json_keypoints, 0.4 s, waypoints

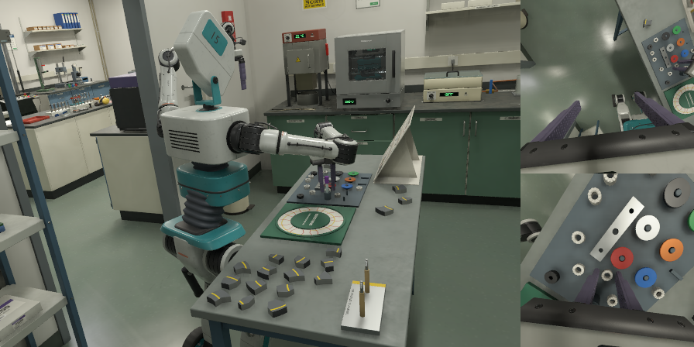R 458 -247 846, 0 0 -100, 77 -64 0, 38. L 438 243 1277, 0 0 -100, 0 -100 0, 128. Base. Camera -937 -1218 1519, 68 66 -32, 67 -73 -10
{"right": {"points": [458.1, -247.2, 966.4, 435.6, -228.9, 846.3, 480.6, -266.0, 846.4]}, "left": {"points": [437.7, 243.2, 1396.9, 437.7, 169.2, 1276.9, 437.7, 317.2, 1276.8]}, "base": [0.0, 0.0, 0.000]}

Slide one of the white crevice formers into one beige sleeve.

{"right": {"points": [458.4, -246.9, 962.4, 442.7, -234.8, 842.4, 473.5, -260.1, 842.4]}, "left": {"points": [437.4, 243.4, 1397.2, 437.4, 169.3, 1277.2, 437.5, 317.3, 1277.2]}}
